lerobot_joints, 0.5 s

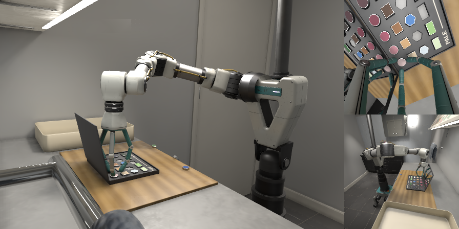R joints 112 33 -112 92 104 -77 -65, 660 -161 882, -1 0 -100, -50 87 0, 31, tips 0 -22 199, 19 11 200, -19 11 199. Torso joints 275. Base. Camera 968 600 1228, -57 -81 -18, -82 57 4
{"j1.pos": 112.4, "j2.pos": 33.1, "j3.pos": -111.9, "j4.pos": 92.3, "j5.pos": 103.8, "j6.pos": -77.5, "j7.pos": -65.0, "grip.pos": 18, "thumb_x.pos": 0.0, "thumb_y.pos": -21.8, "thumb_z.pos": 199.2, "index_x.pos": 19.1, "index_y.pos": 10.9, "index_z.pos": 199.7, "middle_x.pos": -19.4, "middle_y.pos": 11.0, "middle_z.pos": 199.3, "t1.pos": 274.8, "forward.pos": 0.0, "left.pos": 0.0, "turn_left.pos": 0.0}

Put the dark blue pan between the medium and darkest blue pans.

{"j1.pos": 114.3, "j2.pos": 35.6, "j3.pos": -111.4, "j4.pos": 95.7, "j5.pos": 104.1, "j6.pos": -78.6, "j7.pos": -64.1, "grip.pos": 18, "thumb_x.pos": 0.0, "thumb_y.pos": -21.9, "thumb_z.pos": 199.2, "index_x.pos": 19.2, "index_y.pos": 10.8, "index_z.pos": 199.4, "middle_x.pos": -19.2, "middle_y.pos": 11.0, "middle_z.pos": 199.3, "t1.pos": 274.9, "forward.pos": 0.0, "left.pos": -0.2, "turn_left.pos": 0.0}
